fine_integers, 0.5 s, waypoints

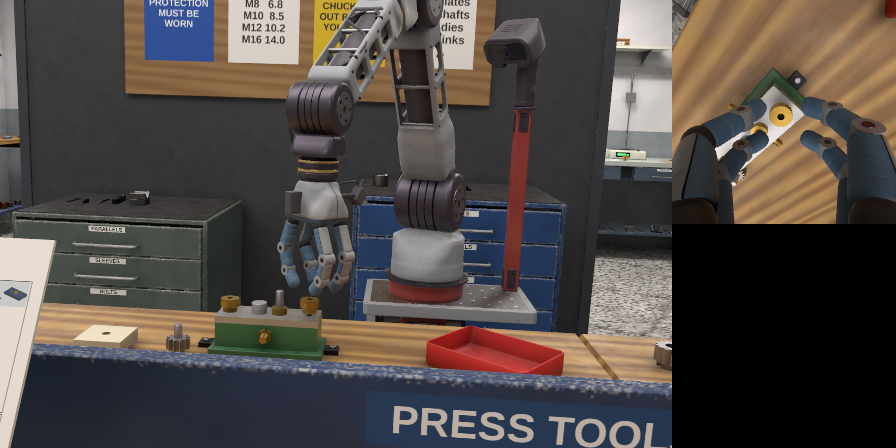R 770 -190 111, 0 -1 -100, 71 71 0, 32, tips 18 -24 147, 18 24 147, -18 24 146, -18 -24 146. Camera 1750 -81 363, -98 -8 -17, -9 100 3
77010,-18998,11055,12016,28984,-61,3151,1826,-2360,14661,1842,2390,14656,-1842,2437,14644,-1842,-2424,14649

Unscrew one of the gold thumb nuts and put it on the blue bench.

76962,-18709,11051,25562,18199,7,3170,1813,-2393,14636,1842,2449,14678,-1842,2435,14662,-1842,-2452,14670
